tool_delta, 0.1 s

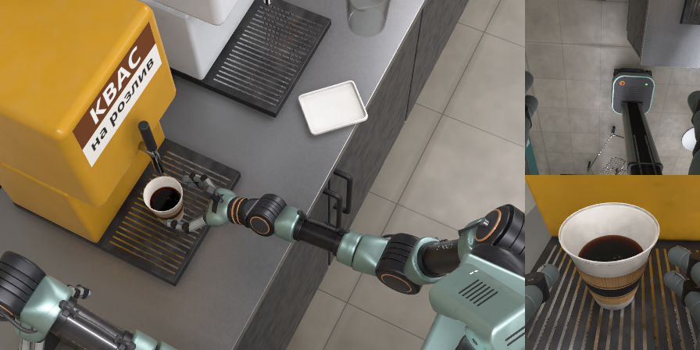R -308 1797 828, -87 38 33, 35 0 93, 93, tips 0 -56 146, 12 55 147, -12 53 147. L -419 1346 397, 0 100 0, 47 0 88, 126, tips 0 75 145, 12 -74 147, -12 -74 147. Camera 1915, -6 89 44, 100 7 0

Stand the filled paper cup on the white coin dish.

R502500527500500500501t500500499i500500499m500502500 L499500500
